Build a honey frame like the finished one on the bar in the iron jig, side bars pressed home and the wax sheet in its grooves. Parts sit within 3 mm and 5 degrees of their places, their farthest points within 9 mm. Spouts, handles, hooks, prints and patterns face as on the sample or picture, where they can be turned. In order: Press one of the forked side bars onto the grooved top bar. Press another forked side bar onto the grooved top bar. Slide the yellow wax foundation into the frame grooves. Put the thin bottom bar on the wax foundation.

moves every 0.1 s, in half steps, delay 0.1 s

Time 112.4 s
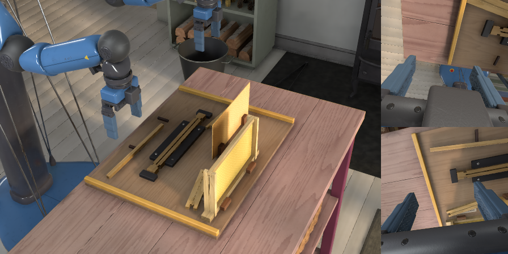C538 R454705518500600500550500586094e385668551 L511705624500600500450500414094e438670649

hold
B501500501
B505500503
R500500500 B511499505
B516499508
B521499510
B525499512
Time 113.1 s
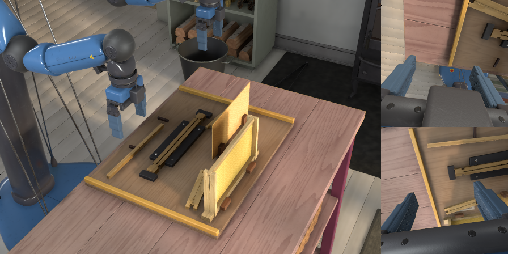C538 R459705517500600500549500587094e389668549 L514705625500600500451500413094e441670648

B527498514
B529498515
L498498501 B531498516
B531499516
B531499516
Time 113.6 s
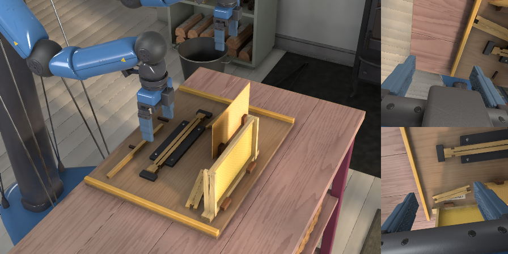C538 R480705514500600500544500590094e411668541 L529705625500600500456500410094e456670644

B530499515
B528498515
B525498513
B521499511
B517499509
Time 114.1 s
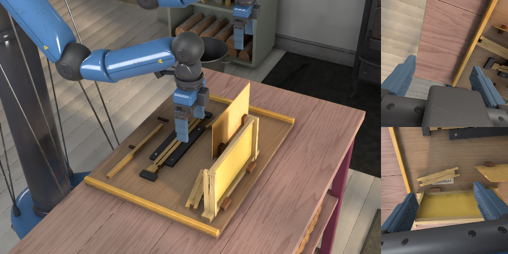C538 R500706513500600500539500592094e428668537 L542706626500600500461500408094e468670642

B512499506
B507500503
hold
hold
hold
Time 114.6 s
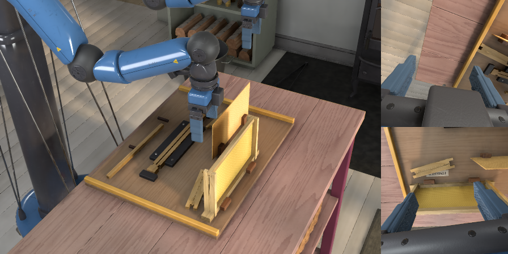C538 R506706513500600500537500593094e432668536 L546706627500600500463500407094e470670642

hold
hold
hold
R502504499502492499460 L497510492498492501460
R500506500503482498460 L490522482496484501460
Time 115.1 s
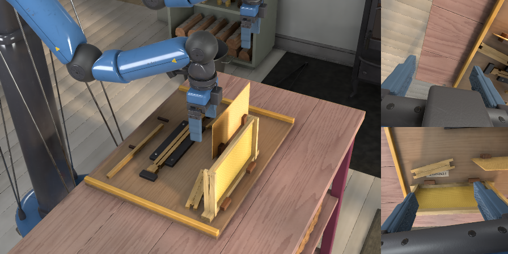C538 R505706513500600500536500593094e431668536 L546706627500600500464500407094e470670641

R497512500505470494460 L482538467493472500460
R497516500508458490500 L477552453491458501500
R499520498509452489500 L472558446491452504462
R499524498511448488473 L471556447490448507500
R499530498510446486500 L470554450490446510500
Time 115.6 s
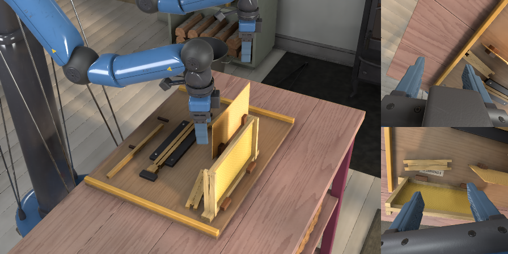C538 R505709513506600507506493600066e429670535 L541717617499600494493493400059e465672640

R499534498508446487500 L470550453491448511500
R500534500507446485500 L469548456493448515500
R497536500507448483500 L471546455495448513500
R497542500507448483500 L471546452496448515500
R497548500507448483500 L471550447497448517500
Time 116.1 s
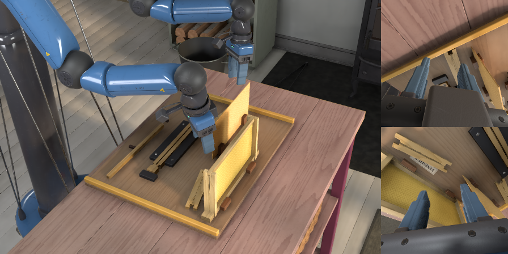C538 R505720513513597521450488586053e424671532 L531733603493598484548490413049e460674638

R499558498507448483500 L476550448500452517500
R499568498506448481500 L478546452500456517500
R499572498508450480500 L485532464500468514500
R497570500506456481500 L490520478501480509500
R497552500504468485500 L495508489500490503500
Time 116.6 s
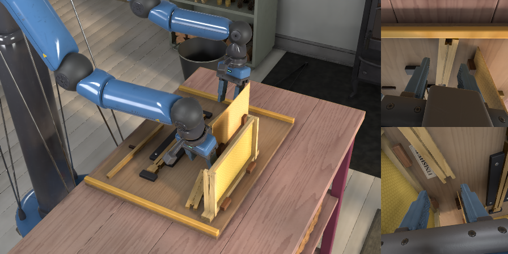C538 R505736513516593534417494555053e425670529 L526744591485597480577499436049e462673634

R498532501503480490500
R498514501501490494500
hold
hold
R500500500 L500500500
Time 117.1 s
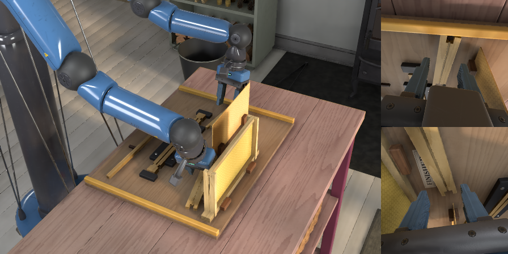C538 R504744513517590539408500539053e427668527 L525745590485597479580500440049e462673634

hold
R500502500 L500502500
R500506500 L500508500
R498514501 L500514500
R498518501498500501500 L500518500
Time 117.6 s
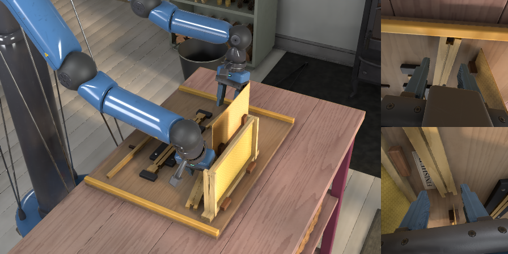C538 R504746513517590539408500539053e428668527 L525747590484597479580500440049e463672633

R498520501 L498520501
R500518500 L498520501
R499514498 L500514500
R499508498 L500508500
hold
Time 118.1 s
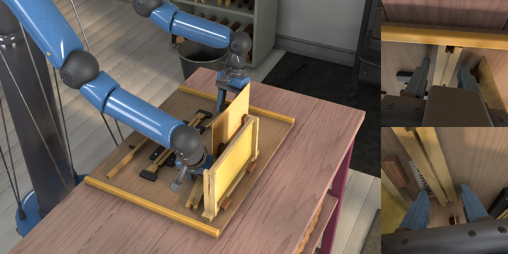C538 R504750513516591539408500539053e429667526 L525751590484597479580500440049e464672633

R500500500
R500500500500500500460 L500500500500500500460
R500500500500500500460 L500500500500500500460
R500500500500500500460 L500498500500500500460
hold
L500500500500500500460
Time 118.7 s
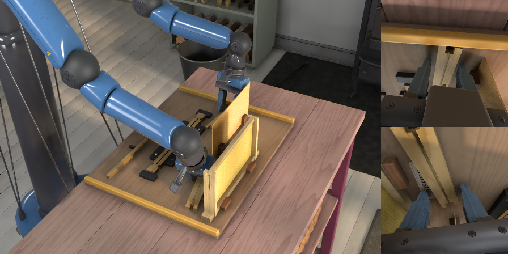C538 R504751513516591539408500539038e430666525 L525751590484597479580500440032e464672633

R500498500500500500462 L500500500500500500468
hold
hold
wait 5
R498490501 L500490500500502500500
R497482502500502500500 L498480501500504500500
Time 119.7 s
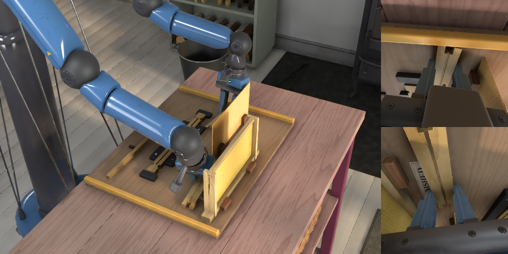C538 R504751513516591539408500539031e430666525 L525751590484597479580500440031e464672633

R493476505504512502500 L494474499495510496500
R491472504509524506500 L490470497488522494500
R486478508514536512500 L489472495481534491500
R481488511516546516500 L485480493478544489500
R478492510520550518500 L484484491477548484500
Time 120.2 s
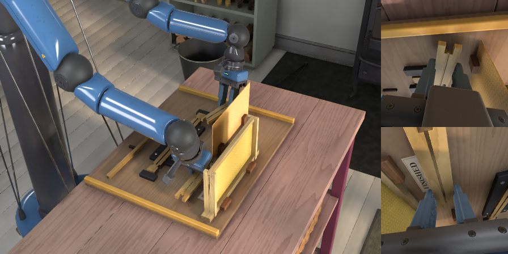C538 R502745514519589541417492555031e424670528 L523745589485595474568491428031e460674635

R478494510521552520500 L484486491476548483500
R480494509521552520500 L484486491475548481500
R478494510521550520500 L484484491473548480500
R476492512522548521500 L484482491474548477500
R478490510522548521500 L483482493476546476500
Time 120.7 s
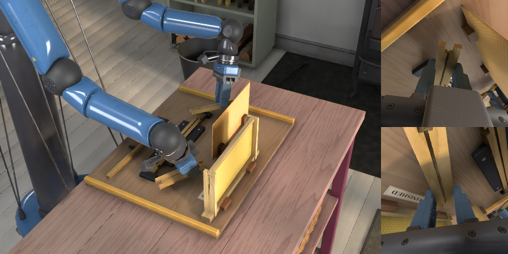C538 R496743517525584548460464584031e414675531 L519740587485589457521460411031e452678640

R478490510523548523500 L483478493477546477500
R478490510523548523500 L481476491477548477500
R480488509523548526500 L481474491476548476500
R478486510524548524500 L483472493476546476500
R478486510524546524500 L483472493476546476500
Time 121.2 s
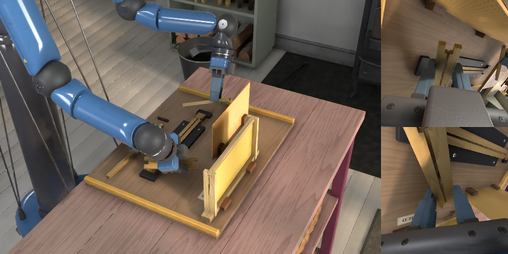C538 R490740520531579553510442581031e406678535 L514734584483581444471442424031e448679643

R478488510526546526500 L481472491476546473500
R478488510527546528500 L481472491475544471500
R478486510527544528500 L483472493475542471500
R478486510527542528500 L483472493474540470500
R480488509528542527500 L483472493473540468500
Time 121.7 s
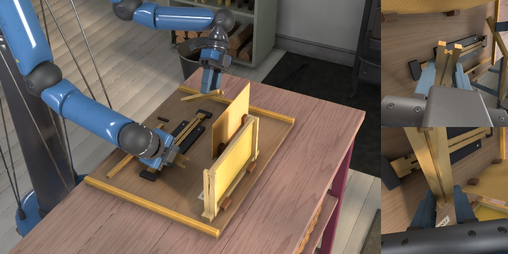C538 R484737523535574557552434554031e401680537 L509727582478573435433440456031e446680644

R478492510528542529500 L481478494473540468500
R478494510528542529500 L481482494473540468500
R478498510529542531500 L481490494473540468500
R478498510529540531500 L479494495471540469500
R478500510529540531500 L479496495471538469500
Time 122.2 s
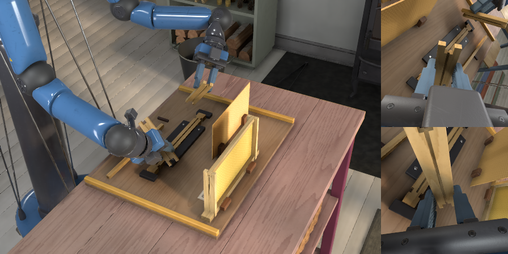C538 R478735526540568562585447504031e394682542 L504721580471561426407463506031e444680645

R480500509529540531500 L479498495471538469500
R478502510530538533500 L479498495470536467500
R478502510531536530500 L479498495470534467500
R481504508526530526500 L481500497472528471500
R485506506520524522500 L486504498477520477500
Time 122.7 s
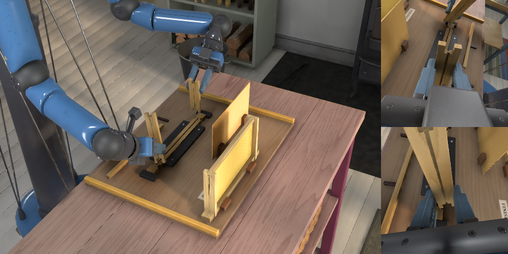C538 R472735528543563565590475464031e390682545 L499721579462550422409494541031e444680645

R491510504512514514500 L492508499486512488500
R497512502506506505500 L497510500495506493500
L500508500
R499502498
hold
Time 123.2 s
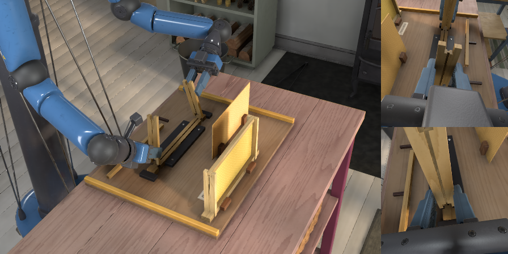C538 R470737529545560566587490451031e389682545 L497723579459546421414510550031e445680645

hold
hold
hold
R500506500497502500500 L497504500
R500510500 L496508498498500501500
R504506502 L499506496
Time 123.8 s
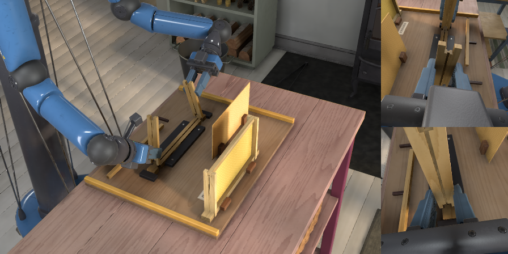C538 R470738529545561566586489451031e389682546 L496723579459546421414510550031e445680645

R508502501 L504502492
R506502501 L504504495
R502506499502500499500 L503504498498498501500
R501506494513500498500 L509504506492498510500
R500504490525500497500 L519502513485500520500
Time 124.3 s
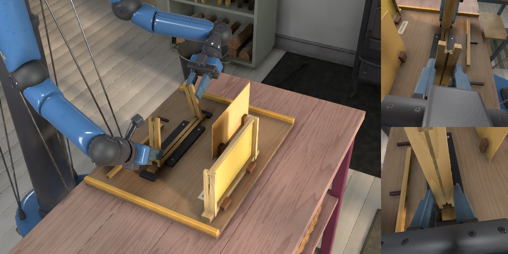C538 R471740529545560566586489451031e391682544 L497725578459544420414509549031e447679644

R500506490530500498500 L523504516483502524500
R500506490529500499500 L520504515484502523500
R498502494516500499500 L511500509490500514500
hold
hold
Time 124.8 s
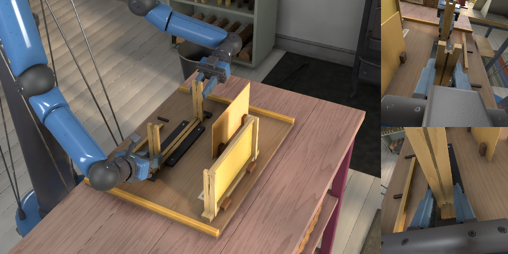C538 R471741527546543578586499450031e396681536 L502725581452525416413499550031e459676644

R500498500
hold
L500502500
hold
L498502501
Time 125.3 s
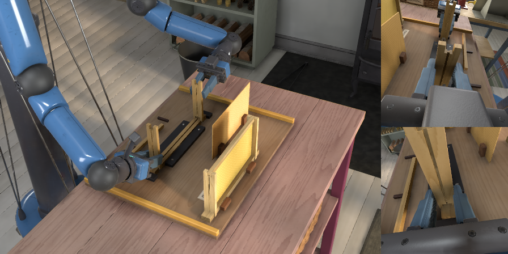C538 R470741527546543578586499450031e396681536 L501725581452526416413500549031e458676644

R500498500500500500500
hold
hold
R500500500
R500506500 L500504500
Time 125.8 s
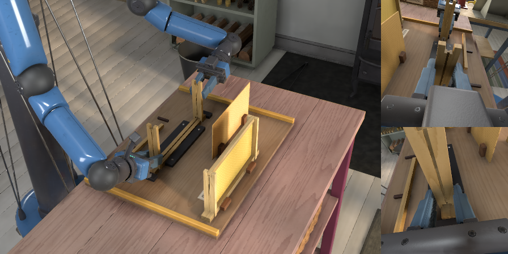C538 R470741527546543578586499450031e397681536 L501726581452526416413500549031e458676644

R500514500503498500500 L500512500498500501500
R500518500504498499500 L500518500
R500518500 L500520500
R500522500 L499524498
hold
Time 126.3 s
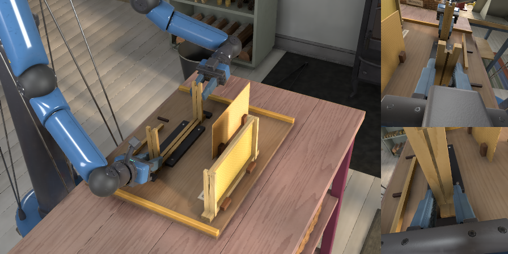C538 R470743527546540580587499451031e400679532 L501727581452523415413501549031e462674643

R500516500 L499516498
R500508500 L499508498
R500502500 L500500500
R500494500 L500494500
R500492500 L500492500
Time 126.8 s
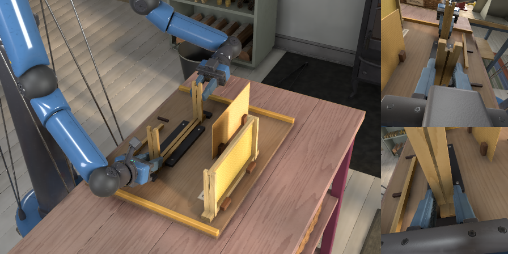C538 R470742527545541579587500450031e398680534 L501727581452524416413500549031e460675644

L498494501
hold
hold
hold
R500504500 L500504500
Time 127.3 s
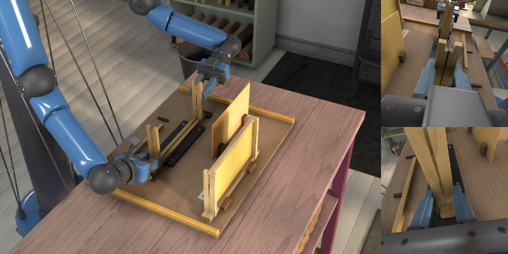C538 R470742527545541579587500451031e398680534 L501726581452524416413500549031e459675644

R500508500498500501515 L500508500502500499515
L500508500
hold
hold
hold
